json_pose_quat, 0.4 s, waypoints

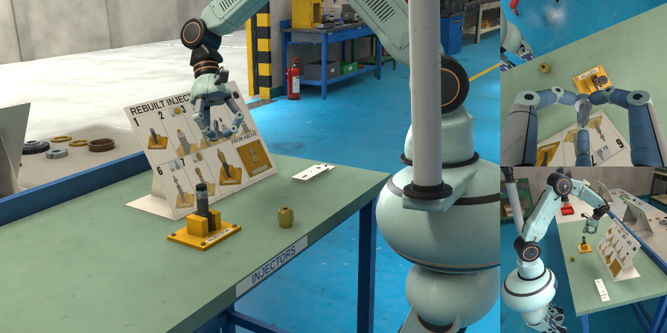R 389 273 1055, -40 32 -86, 79 59 -15, 20, tips 0 -19 132, 16 9 132, -15 8 132. Base. Camera -399 1185 1382, 58 -75 -31, -80 -60 -4
{"arm": {"position": [0.389, 0.273, 1.055], "rotation": [0.262, -0.450, -0.853, -0.050], "gripper": 0.020, "thumb": [0.000, -0.019, 0.132], "index": [0.016, 0.009, 0.132], "middle": [-0.015, 0.008, 0.132]}, "base": [0.000, 0.000, 0.000]}

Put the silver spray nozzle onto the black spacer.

{"arm": {"position": [0.383, 0.313, 1.045], "rotation": [0.119, -0.235, -0.964, -0.040], "gripper": 0.005, "thumb": [0.000, -0.015, 0.130], "index": [0.011, 0.005, 0.129], "middle": [-0.009, 0.005, 0.129]}}
